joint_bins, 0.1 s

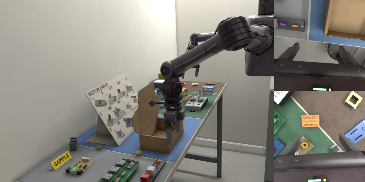R joints 71 67 -73 75 -77 -14 136, 541 -489 129, 19 -10 -98, -66 -75 -5, 110. L joints -40 107 14 106 -61 5 116, 391 437 102, 0 0 -100, 0 -100 0, 110. Torso joints 845. Base. Camera 77 1441 616, 41 -87 -28, -91 -40 -8

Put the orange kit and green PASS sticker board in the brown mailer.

138 120 119 123 127 124 135 255 128 128 128 128 128 128 128 255 128 128 128 128
